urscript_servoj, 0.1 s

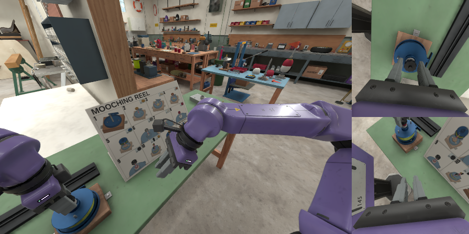R joints 140 53 70 130 122 65 -41, 333 -28 162, -1 58 -81, 100 1 0, 18. L joints 142 73 66 134 76 123 145, 334 243 114, 0 0 -100, 80 60 0, 40. Torso joints 612. Base. Camera 135 -22 495, 79 -20 -58, -25 -97 0
servoj([2.4382, 0.9169, 1.2291, 2.2644, 2.1253, 1.1284, -0.7177]) # right
rq_move(205) # right
servoj([2.4764, 1.2730, 1.1529, 2.3398, 1.3261, 2.1381, 2.5253]) # left
rq_move(147) # left
set_torso([0.612])
set_base([0.000, 0.000, 0.0000])

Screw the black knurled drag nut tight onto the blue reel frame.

servoj([2.4631, 1.2724, 1.1653, 2.3383, 1.3242, 2.1449, 2.9071]) # left
